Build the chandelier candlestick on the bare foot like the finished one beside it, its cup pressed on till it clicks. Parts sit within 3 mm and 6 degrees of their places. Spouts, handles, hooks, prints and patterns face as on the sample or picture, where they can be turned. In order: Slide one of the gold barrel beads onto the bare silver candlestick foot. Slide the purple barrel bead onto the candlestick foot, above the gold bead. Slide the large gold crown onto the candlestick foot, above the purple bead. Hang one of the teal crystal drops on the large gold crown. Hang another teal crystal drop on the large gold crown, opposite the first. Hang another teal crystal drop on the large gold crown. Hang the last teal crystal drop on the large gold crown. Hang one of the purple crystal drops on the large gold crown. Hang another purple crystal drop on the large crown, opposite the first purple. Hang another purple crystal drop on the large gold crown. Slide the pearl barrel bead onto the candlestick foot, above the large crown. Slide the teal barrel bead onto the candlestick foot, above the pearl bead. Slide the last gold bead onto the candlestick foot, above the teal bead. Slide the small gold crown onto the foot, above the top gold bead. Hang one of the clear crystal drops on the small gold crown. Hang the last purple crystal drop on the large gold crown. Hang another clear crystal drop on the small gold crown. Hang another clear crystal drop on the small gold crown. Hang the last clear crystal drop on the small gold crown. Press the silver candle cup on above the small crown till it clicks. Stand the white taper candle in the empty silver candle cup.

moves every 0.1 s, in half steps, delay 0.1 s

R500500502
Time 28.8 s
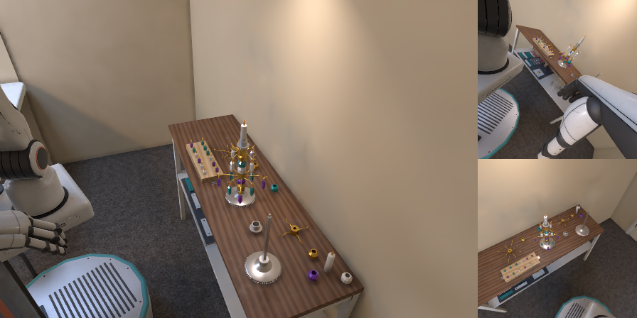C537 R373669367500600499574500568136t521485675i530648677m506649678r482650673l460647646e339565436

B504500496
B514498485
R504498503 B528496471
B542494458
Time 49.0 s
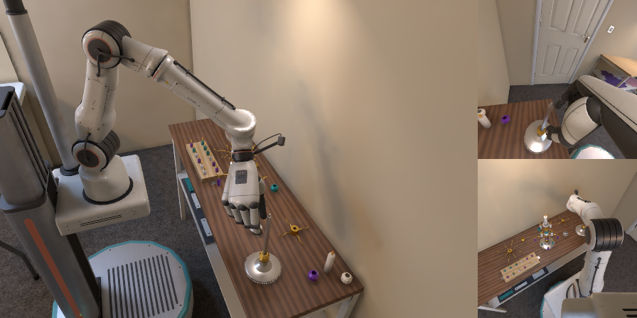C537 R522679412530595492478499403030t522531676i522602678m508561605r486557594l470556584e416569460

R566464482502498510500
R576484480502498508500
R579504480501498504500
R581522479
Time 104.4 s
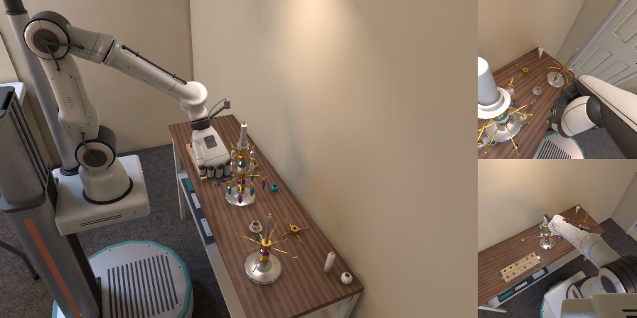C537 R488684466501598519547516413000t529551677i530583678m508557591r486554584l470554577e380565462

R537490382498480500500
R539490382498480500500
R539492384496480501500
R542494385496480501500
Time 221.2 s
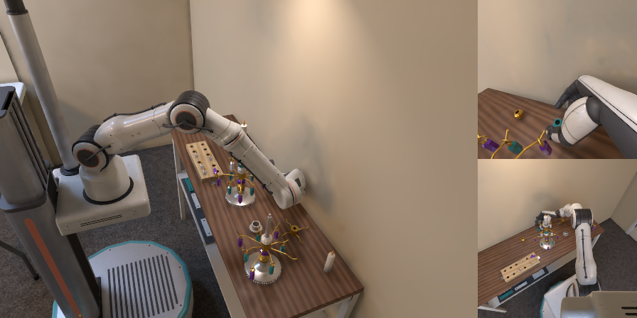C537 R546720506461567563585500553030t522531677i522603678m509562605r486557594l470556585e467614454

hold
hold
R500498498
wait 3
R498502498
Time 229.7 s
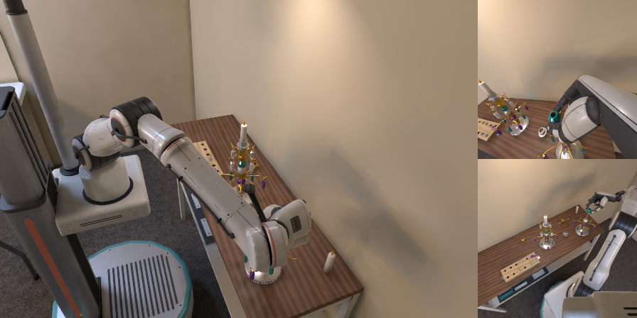C537 R528668409473568569593500537015t521540677i522588678m509564589r486560580l469560572e441600416

R498556500
R498564500
R498558500
R498546502
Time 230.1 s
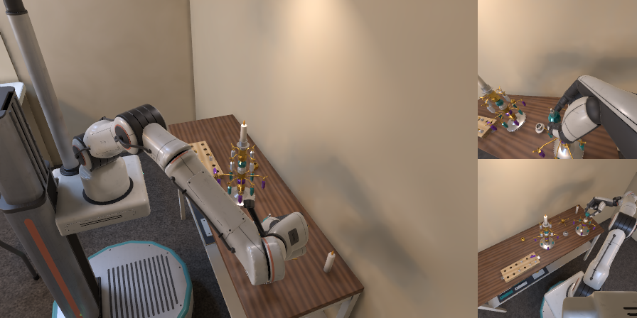C537 R528680409473567569593500537015t521540677i522588678m509564589r486560580l469560572e444605414

R496534503
R496522503
R498510500
hold
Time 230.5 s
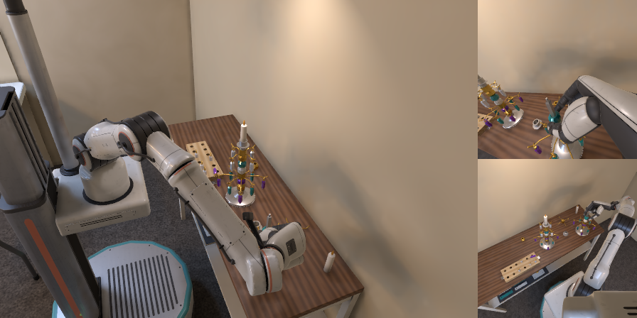C537 R528688409473567569593500537015t521540677i522588678m509564589r486560580l469560572e445608413

hold
Ri502486496r499501499
hold
hold
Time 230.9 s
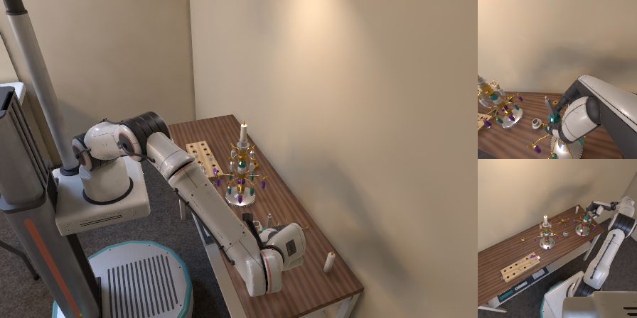C537 R528689409473568569593500537015t522540677i522589678m509564589r486560580l469560572e445608413

Rt501509498i501493498
Rt500499500i500499500r501500500
Ri500501500
Rt500498500i500501500
Rt500498500i500502500
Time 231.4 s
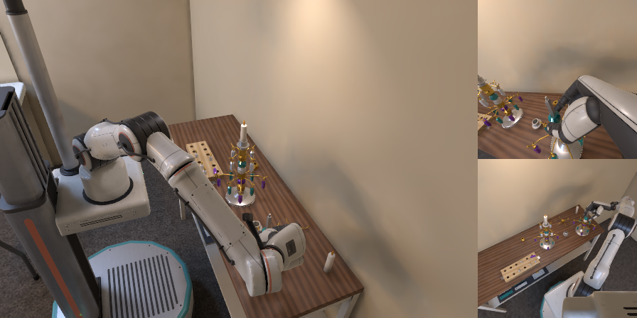C537 R528689409473568568593500537018t522538677i522590678m509564589r486561580l469560572e445608413

Rt500497500i500502500
Rt500492500i500510500m500499506r499500504l501497503
Ri500511500r499498505l500498504
Rt500496500i500508500m500499511r500497510l501497508
Rm500499510l500499505
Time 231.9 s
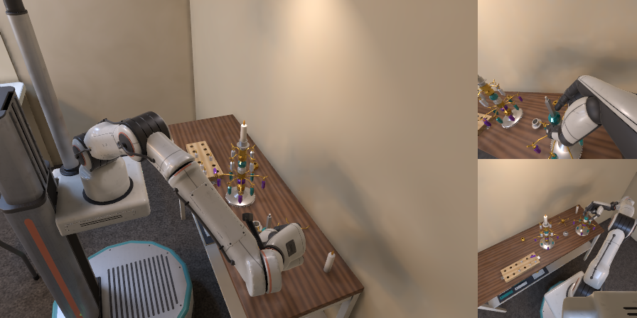C537 R528689409473568568593500537028t522531677i522599678m509563594r486560583l469557575e445608413

Rr500500505
Rr500500503l500500502
R498498500m499500503r500500503l501500502
R500496498l501500502
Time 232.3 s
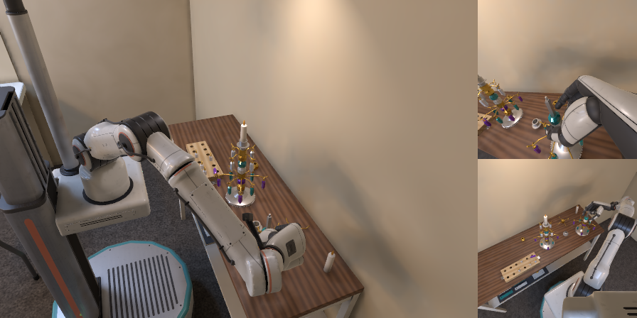C537 R528689409473568568593500537030t522531677i522602678m509561603r486558591l469556581e445608413

R501492494r500500502l501500502
R502486489l500500502
R505480485
R508476478l500499502
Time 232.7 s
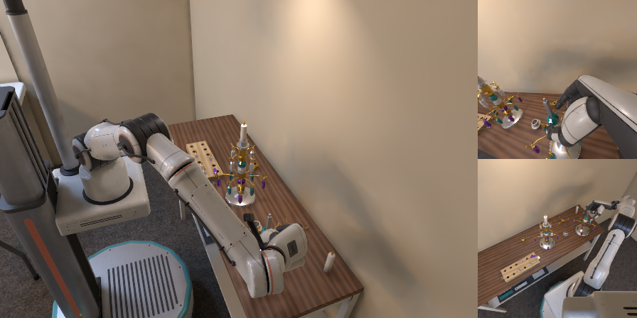C537 R529687407473568568593500537030t522531677i522602678m508561605r486558594l469556583e445609412

R506468478498502500500l501499501
R501456484495508503500
R493444497491514504500
R486436513487518505500
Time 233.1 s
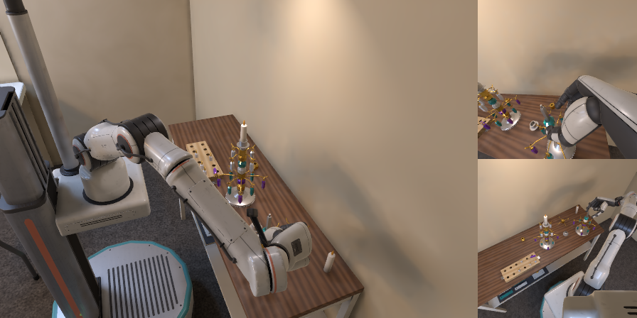C537 R530679403475569568594502533030t522531677i522602678m508561605r486557594l470555585e444608411

R484436532483522506500
R485440548479524506500
R486446562477526509500
R491452577478530511500
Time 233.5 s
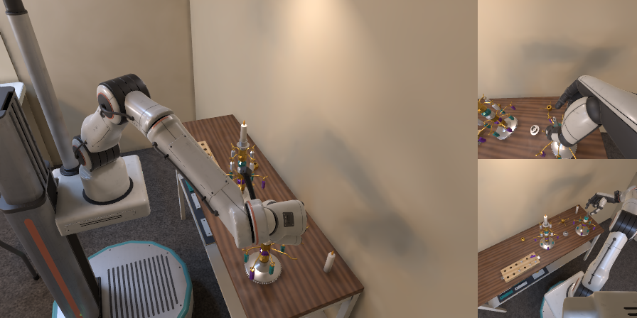C537 R527667410482576562598510515030t522531677i522602678m508561605r486557594l470555585e434589423

R496462589478530513500
R501468602477528515500
R505474611477528515500
R508482619478526513500
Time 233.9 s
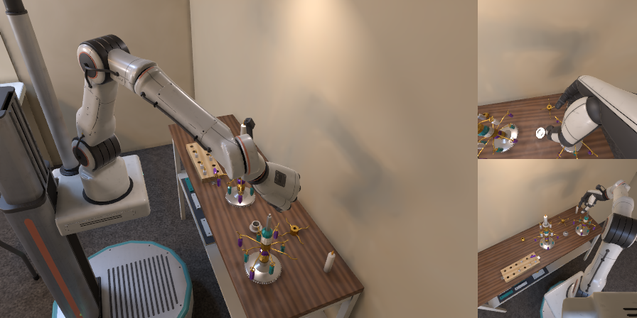C537 R527660430487584553597521491030t522531677i522602678m508561605r486557594l470555585e419573443

R511490620480522512500
R512496626482520512500
R514500626484520511500
R514506626486518509500
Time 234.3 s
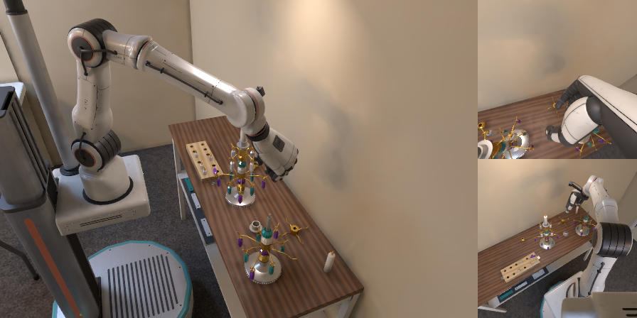C537 R530659456487590542592527471030t522531677i522602678m508561605r486557594l470555585e410568457

R514510626487518507500
R511514624487520507500
R509518625489522504500
R505524624488526502500
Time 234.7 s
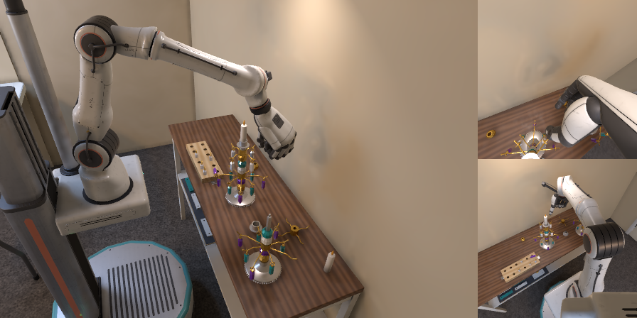C537 R533662483488593534585528455030t522531677i522602678m508561605r486557594l470555585e410567464

R502528618490528502500
R500534616492532500500
R494542611491536496500
R488550602493540493500
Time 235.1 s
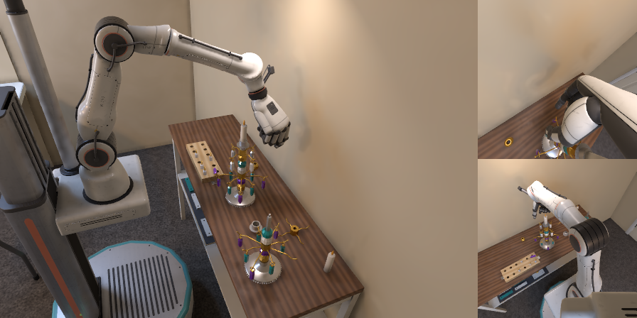C537 R534669509494596529572524435030t522531677i522602678m508561605r486557594l470555585e416570473

R485558595494542491500
R481568586494544489500
R478576574495542487500
R476584564495542485500
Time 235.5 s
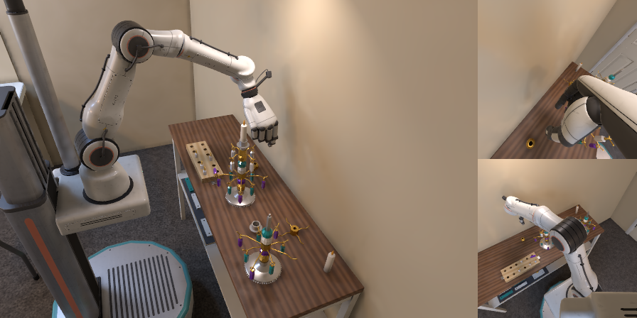C537 R531682529510597522549515414030t522531677i522602678m508561605r486557594l470555585e424575486

R476588554494540483500
R477586546494536483500
R477588537494534483500
R479584529495530485500
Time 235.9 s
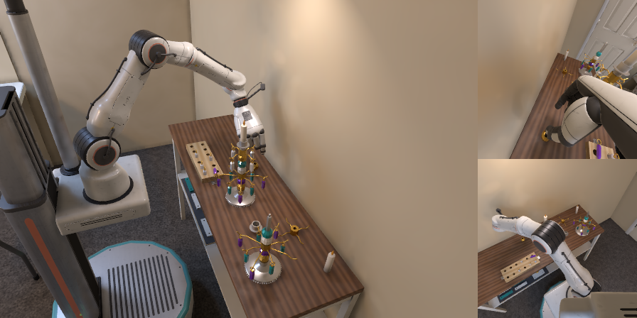C537 R528702540528595512523506403030t522531677i522602678m508561605r486557594l470555585e431586502

R482572520497524486500
R483558516498520488500
R488542511498514492500
R493526506499508496500
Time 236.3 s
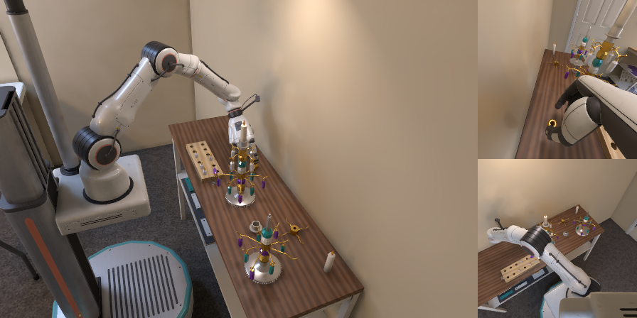C537 R525717545538592503506501400030t522531677i522602678m508561605r486557594l470555585e436598514

R498512500
R500502498500500500500
hold
R498498498
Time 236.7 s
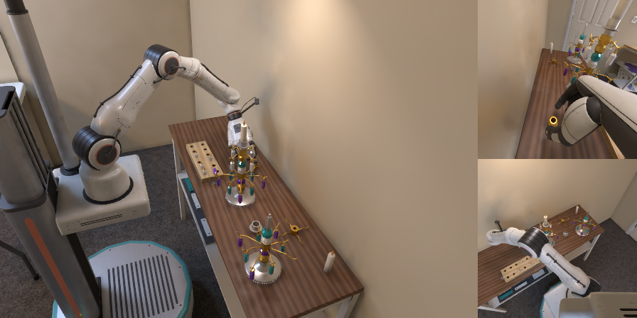C537 R524720545540592501503500400030t522531677i522602678m508561605r486557594l470555585e437601516

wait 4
R499498496
R501498494
hold
hold
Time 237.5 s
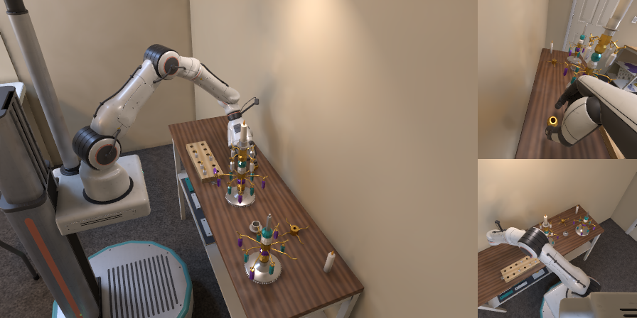C537 R524719545539592501503500400030t522531677i522602678m508561605r486557594l470555585e437601516

hold
R500502498
R500508498
R500520498
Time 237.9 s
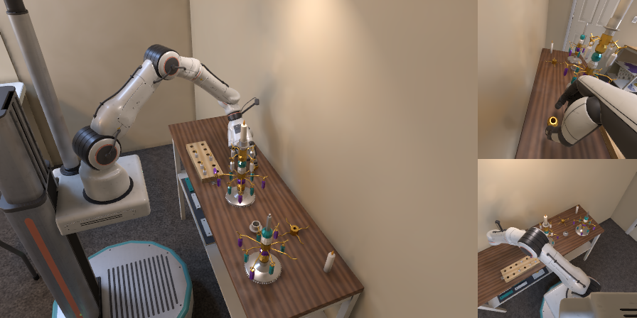C537 R524720545539592501503500400030t522531677i522602678m508561605r486557594l470555585e437601516

R499530496
R499536496
R500532498
R498522498
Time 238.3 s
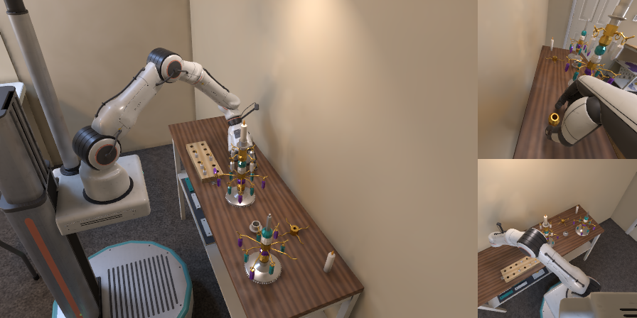C537 R524727545539592501503500400030t522531677i522602678m508561605r486557594l470555585e439605518

R498508498
hold
R500500498
hold
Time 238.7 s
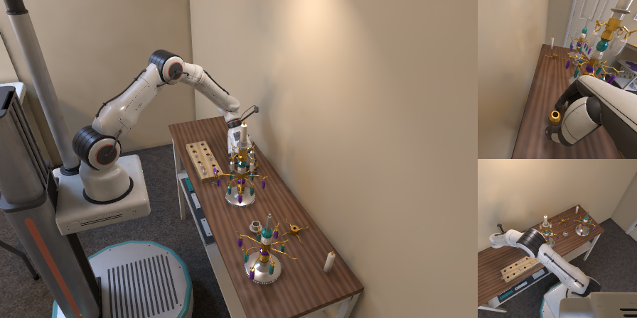C537 R524729545540592501503500400030t522531677i522602678m508561605r486557594l470555585e439606519

R500498498
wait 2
Rt500503500i500496500
Rt500505500i500494500
Rt500505500i500494500
Rt499505500i499493500
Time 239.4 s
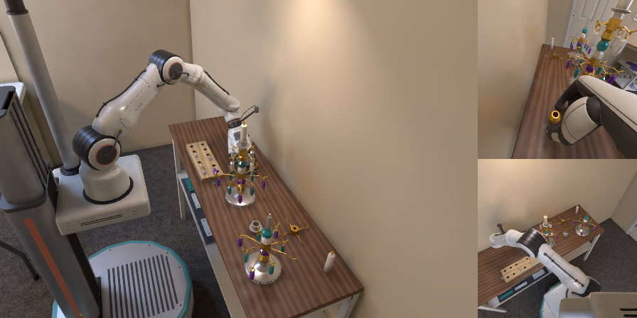C537 R524729545539592501503500400026t522533677i522600679m508561605r486557594l470555585e439606519

Rt499504500i499493500
Rt500504500i500493499
Rt500504500i500492499
Rt500505500i500493500
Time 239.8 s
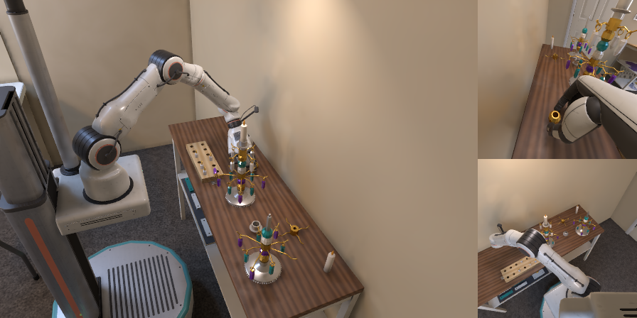C537 R524729545539592501503500400017t521538677i522592679m508561605r486557594l470555585e439606519

Rt500504499i500496499m500501500
Rt501509497i501491497m500500496r500500497l500501497
Rt501515496i502486495r500500496l501500496
Rt501516496m500500495r500500496l501501496
